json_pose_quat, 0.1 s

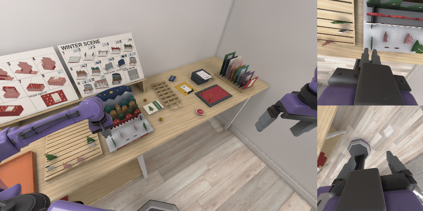R 400 -320 360, 0 0 -100, 0 -100 0, 94. L 413 321 122, 1 0 -100, 57 -82 0, 13. Base. Camera 128 12 701, 67 11 -74, 16 -99 0
{"right": {"position": [0.400, -0.320, 0.360], "rotation": [0.000, -1.000, 0.001, -0.002], "gripper": 0.094}, "left": {"position": [0.413, 0.321, 0.122], "rotation": [0.000, -0.954, -0.299, -0.006], "gripper": 0.013}, "base": [0.000, 0.000, 0.000]}

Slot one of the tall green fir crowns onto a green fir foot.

{"left": {"position": [0.411, 0.342, 0.138], "rotation": [0.000, -0.985, -0.175, -0.001]}}
